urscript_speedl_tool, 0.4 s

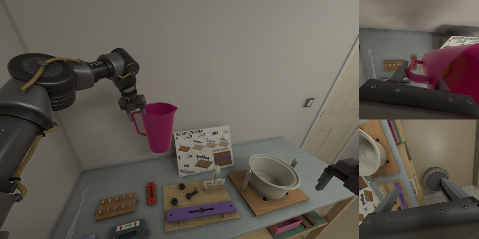R 446 370 208, 0 100 0, 20 0 -98, 110. L -210 300 601, 8 97 21, 99 -10 5, 56. Base. Head 11 27. Camera 756, 0 45 89, 100 0 0

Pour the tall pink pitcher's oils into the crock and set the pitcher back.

speedl(in_tool([0.000, 0.000, 0.000, 0.00, 0.00, 0.00]), a=5) # right
rq_move(0) # right
speedl(in_tool([0.000, 0.013, -0.009, 0.00, 0.00, 0.00]), a=5) # left
rq_move(147) # left
set_base([0.000, 0.000, 0.000])
set_head([0.00, 0.00])
